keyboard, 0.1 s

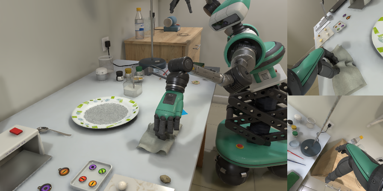R 223 91 1410, 0 100 0, -93 0 37, 96, tips 15 -12 123, 21 106 124, 4 106 125, -13 107 122, -28 104 102. L 50 398 577, -1 100 1, 42 0 91, 11, tips 15 -31 125, 24 -57 126, 7 -57 125, -10 -41 66, -21 -39 60. Camera 414, -1 42 91, 100 3 0

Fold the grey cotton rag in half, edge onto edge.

L> x10 thumb 0 -1 0 index 0 2 0 middle 0 1 0
